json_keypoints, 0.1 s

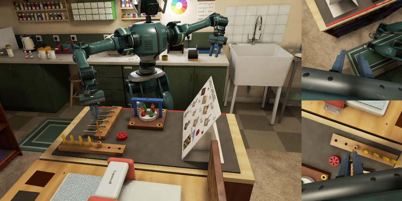R 512 -577 204, 26 -4 -96, -15 -99 0, 7. L 401 272 330, 8 -31 -95, -97 -26 0, 32. Base. Camera 1396 -754 734, -78 42 -47, 50 87 -5
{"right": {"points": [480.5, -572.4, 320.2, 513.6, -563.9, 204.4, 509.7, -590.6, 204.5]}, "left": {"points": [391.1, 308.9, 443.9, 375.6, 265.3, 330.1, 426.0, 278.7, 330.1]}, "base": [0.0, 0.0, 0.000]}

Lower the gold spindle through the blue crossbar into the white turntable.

{"right": {"points": [466.9, -534.1, 346.3, 498.8, -525.4, 230.5, 498.1, -545.4, 230.5]}, "left": {"points": [390.9, 309.0, 443.9, 375.4, 265.4, 330.2, 425.8, 278.8, 330.1]}}
